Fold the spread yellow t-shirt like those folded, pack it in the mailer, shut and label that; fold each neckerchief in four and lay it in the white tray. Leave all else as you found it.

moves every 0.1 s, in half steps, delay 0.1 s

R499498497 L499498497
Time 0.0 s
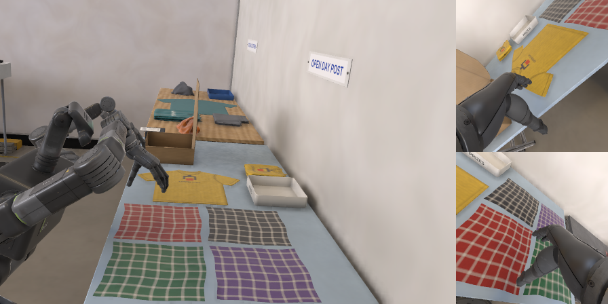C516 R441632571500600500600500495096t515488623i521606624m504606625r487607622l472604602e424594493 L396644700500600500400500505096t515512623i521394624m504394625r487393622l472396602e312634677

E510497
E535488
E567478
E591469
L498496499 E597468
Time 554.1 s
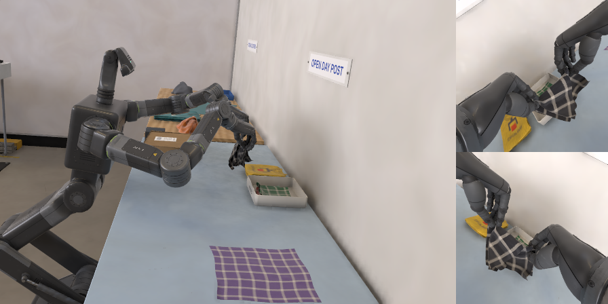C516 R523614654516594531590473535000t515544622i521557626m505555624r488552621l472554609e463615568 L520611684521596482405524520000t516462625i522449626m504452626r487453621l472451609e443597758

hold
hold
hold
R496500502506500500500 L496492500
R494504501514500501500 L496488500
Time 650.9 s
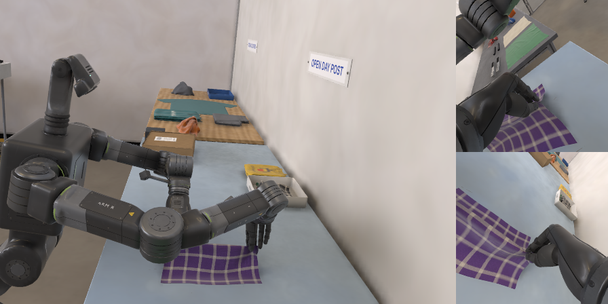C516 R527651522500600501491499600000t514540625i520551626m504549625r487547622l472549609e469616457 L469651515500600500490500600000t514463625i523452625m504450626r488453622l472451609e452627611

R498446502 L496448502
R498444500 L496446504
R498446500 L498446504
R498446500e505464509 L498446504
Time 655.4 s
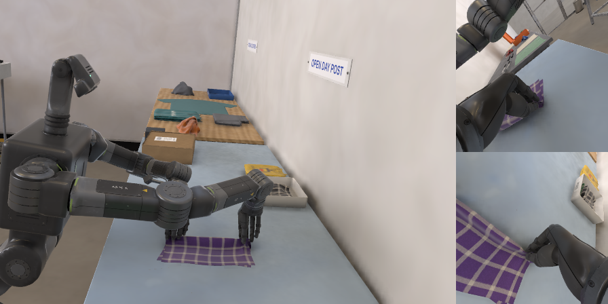C516 R524665555502597477491523597000t514540625i520551626m504550625r487547622l472549609e470613491 L465665549503596471491530595000t514462625i523452625m504450626r488453622l472451609e420641646

L497510510
hold
R498496498
hold
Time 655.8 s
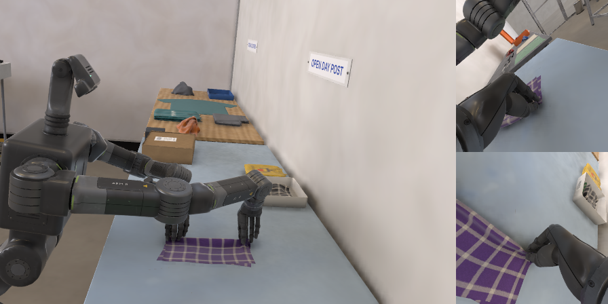C516 R524667557503597476491524597000t514540625i520551626m504550625r487547622l472549609e469612495 L465667551503595470491531595000t514462625i523452625m504450626r488453622l472451609e417642648

hold
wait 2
R497498494 L498498496
hold
hold
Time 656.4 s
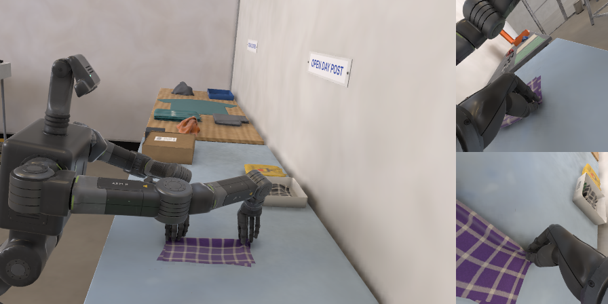C516 R523667557503597476491524597000t514540625i520551626m504550625r487547622l472549609e469612495 L465667551503595470491530595000t514462625i523452625m504450626r488453622l472451609e417642648

R498498498
hold
hold
Rt502517494i500490496m500497498r500502500l500501500 Lt503484495i498507497m501504498r500498500l500498500
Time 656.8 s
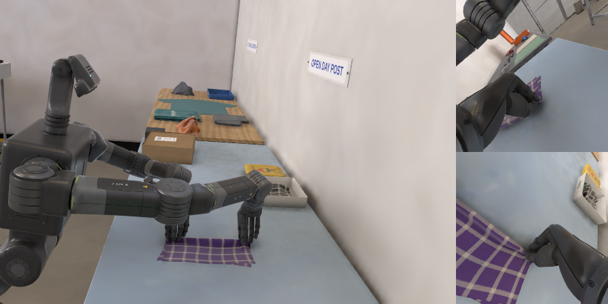C516 R523667557503597476491524597000t514540625i520551626m504550625r487547622l472549609e469612495 L465667551503595470491530595000t514462625i523452625m504450626r488453622l472451609e417642648

Rt501505497i501502500m500505500r500508500l499507501 Lt502494498i499495501m500496499r500492500l499492501
Rt501492499i500511500m500512500r499519502l500516501 Lt502506499i499487501m500488500r499480502l499485501
Rt500488499i499511499m501512500r500513500l500517500 Lt502510500i499483501m500488500r500486500l500485500
Rt501487500i499511498m500512500r501508499l501509499 Lt501512501i499485499m500488500l501491499
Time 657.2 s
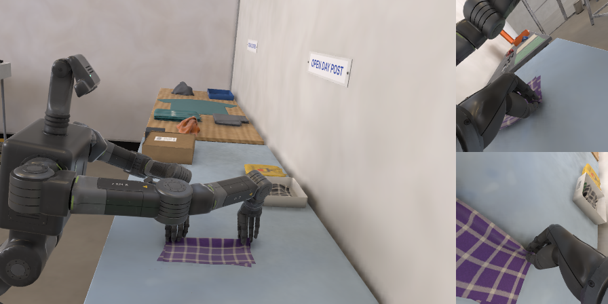C516 R524667557503597476491524597005t515537624i521556626m504557625r486560623l471561610e469612495 L465667551503595470491530595005t515464624i522445626m504442625r487439623l471440610e417642648

Rt500493500i500509499r501505499l501505499 Li499492499r501496499l501494499
Lt500502500m500497500
Ri500502501 Ll500497500
Ri500500501l500501500
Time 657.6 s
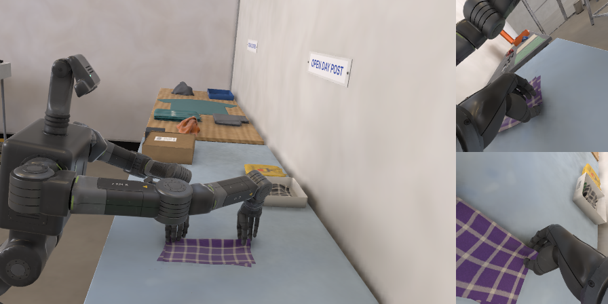C516 R524667557503597476491524597024t515527624i521567625m504567625r487567622l473568609e469612495 L465667551503595470491530595024t515473624i521433625m504434625r488433622l472432609e417642648

hold
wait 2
R498498500504500500500 L498498500502500500500
R498498504510500501500 L498498502508500501500
R495500510518500502500 L497498508518500502500
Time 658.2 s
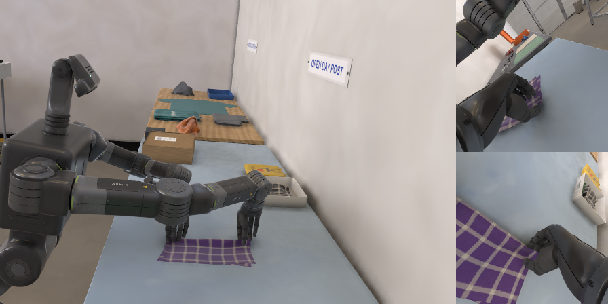C516 R524667557502597478491522597024t515527624i521566626m504567625r487567622l472569609e469612495 L464667551503596470491530595024t515473624i521433625m504434625r488433622l472431609e417642648

R494498516526498503500 L497498512524500500500
R494498520530500503500 L498496518528500501500
R492496523530502503500 L496496524528500501500
R491496527524504500500 L495494528524500502500
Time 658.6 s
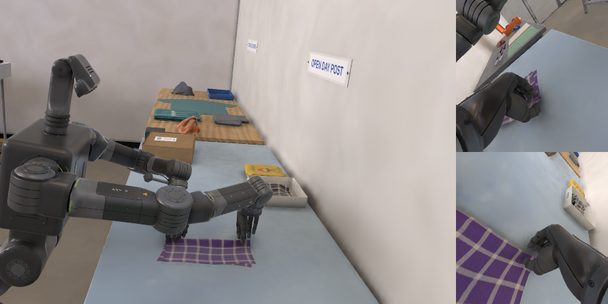C516 R523667561500600495490505599024t515527624i521566626m504567625r487567622l472569609e470616491 L464667555502599487490513599024t515473624i521433625m504434625r488433622l472431609e421638648

R491494533520504500500 L495494534520500502500
R491490529514506501500 L497490536514498501500
R490486515510508501500 L497486532508492501500
R488480501506510501500 L502480524504486500500
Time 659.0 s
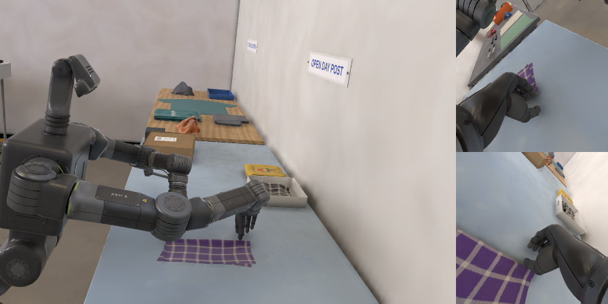C516 R521666568499600507494493600024t515527624i521566626m504567625r487567622l472569609e469620489 L464666562500600499489501599024t515473624i521433625m504434625r488433622l472431609e422634649

R487474493502512500500 L506474519502484500500
R487466491500514500500 L513466515502482500500
R487458489500514498500 L517458514500482500500
R487458485500512500500e503478464 L515460511500482500500
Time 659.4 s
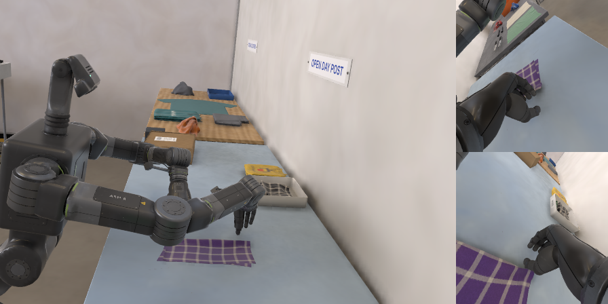C516 R519661567500600509502491600024t515527624i521566626m504567625r487567622l472569609e470619482 L465661567500600500478500597024t515473624i521433625m504434625r488433622l472431609e420631652

R490466483500508500500e503480470 L514466505500486500500
R491476487 L508476501
hold
hold
